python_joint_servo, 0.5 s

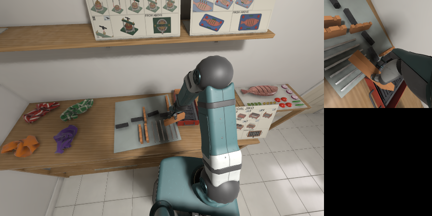R joints -18 38 123 -4 -16, 474 144 181, -18 -23 -96, 82 50 -27, 14, tips 15 32 124, 21 61 126, 4 61 125. Torso joints 852. Base. Head 7 55. Camera 12 182 953, 57 7 -82, 12 -99 0
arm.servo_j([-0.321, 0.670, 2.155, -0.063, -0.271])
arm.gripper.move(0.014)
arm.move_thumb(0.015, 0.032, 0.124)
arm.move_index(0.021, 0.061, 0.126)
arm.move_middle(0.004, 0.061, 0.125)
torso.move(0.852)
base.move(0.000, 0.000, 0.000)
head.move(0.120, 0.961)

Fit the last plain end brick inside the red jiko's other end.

arm.servo_j([-0.036, 0.652, 2.147, -0.099, -0.177])
arm.gripper.move(0.000)
arm.move_thumb(0.017, 0.045, 0.120)
arm.move_index(0.021, 0.049, 0.121)
arm.move_middle(0.004, 0.057, 0.123)
